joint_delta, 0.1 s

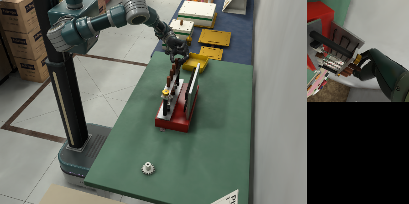R joints 114 -15 -133 86 -111 115 -124, 541 -21 215, -1 -99 -12, 100 -1 2, 16, tips 15 31 125, 24 62 126, 6 62 125, -10 40 66, -21 39 59. Torso joints 638. Base. Camera 733 -1131 918, -20 74 -65, 96 27 1

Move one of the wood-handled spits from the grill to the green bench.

R504502503502502499497491t500505500i500494500m500495500r500500500l500500500 B500500500
